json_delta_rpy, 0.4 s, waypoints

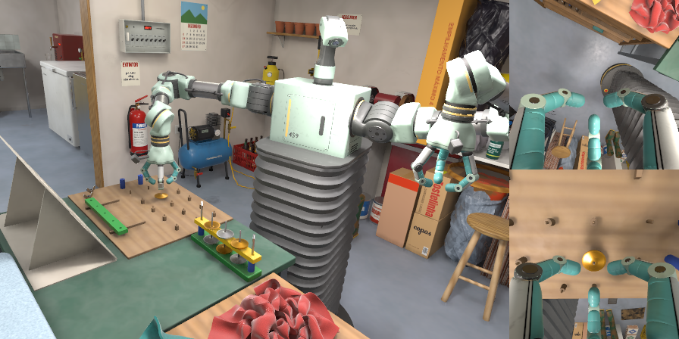R 351 -404 877, 0 0 -100, -69 -72 0, 42, tips 0 -29 132, 25 14 133, -25 14 132. L 324 420 1118, 0 0 -100, 64 -77 0, 31, tips 0 23 132, 20 -12 133, -20 -12 133. Base. Camera 1163 464 1410, -80 -49 -36, -54 84 8

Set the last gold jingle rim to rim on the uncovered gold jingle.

{"right": {"position": {"x": -0.7, "y": 0.8, "z": -39.3}, "rotation": {"roll": -0.1, "pitch": 0.0, "yaw": 0.0}, "thumb": {"thumb_x": 0.0, "thumb_y": -0.7, "thumb_z": -0.3}, "index": {"index_x": 0.3, "index_y": 0.1, "index_z": 0.1}, "middle": {"middle_x": -0.2, "middle_y": 0.2, "middle_z": 0.1}}, "left": {"position": {"x": -0.2, "y": -0.1, "z": 0.1}, "thumb": {"thumb_x": 0.0, "thumb_y": -0.2, "thumb_z": -0.1}, "index": {"index_x": 0.0, "index_y": 0.0, "index_z": 0.1}, "middle": {"middle_x": 0.0, "middle_y": 0.0, "middle_z": 0.1}}, "base": {"forward": 0.0, "left": 0.1, "turn_left": 0.0}}
